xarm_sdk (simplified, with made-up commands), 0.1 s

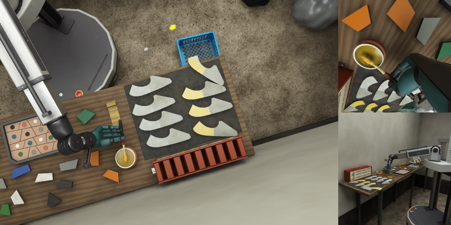R 629 -254 875, 79 52 -33, -38 -1 -93, 5, tips 15 36 122, 22 58 122, 5 55 123, -12 53 119, -27 53 107. Base. Camera 810 -178 2144, -4 8 -100, 90 44 0
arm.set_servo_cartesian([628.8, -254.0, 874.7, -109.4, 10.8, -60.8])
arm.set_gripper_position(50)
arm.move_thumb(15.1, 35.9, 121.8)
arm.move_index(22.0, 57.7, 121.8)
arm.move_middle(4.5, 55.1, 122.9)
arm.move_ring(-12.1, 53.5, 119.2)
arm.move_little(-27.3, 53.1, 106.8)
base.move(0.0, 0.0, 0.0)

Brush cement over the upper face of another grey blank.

arm.set_servo_cartesian([629.0, -251.5, 884.7, -109.9, 11.3, -60.8])
arm.set_gripper_position(0)
arm.move_thumb(14.5, 52.8, 114.8)
arm.move_index(20.9, 51.4, 119.5)
arm.move_middle(4.7, 50.3, 120.8)
arm.move_ring(-12.2, 49.6, 117.9)
arm.move_little(-28.0, 53.6, 106.9)
